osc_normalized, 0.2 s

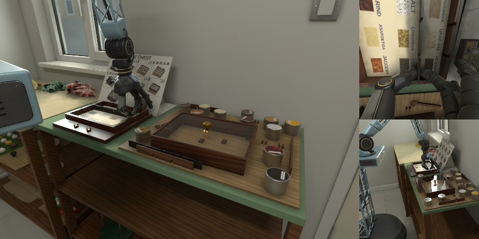R 595 253 49, 13 3 -99, 97 21 13, 4, tips 0 -16 174, 30 96 176, 0 12 177, -30 96 176. Base. Camera 94 -457 381, 69 60 -40, 66 -76 0

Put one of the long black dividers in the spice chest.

[0.000, 0.000, 0.000, 0.000, 0.000, 0.000, 0.87, 0.000, -0.006, 0.001, 0.000, 0.028, -0.013, 0.000, 0.012, 0.000, 0.000, 0.028, -0.013, 0.000, 0.000, 0.000]
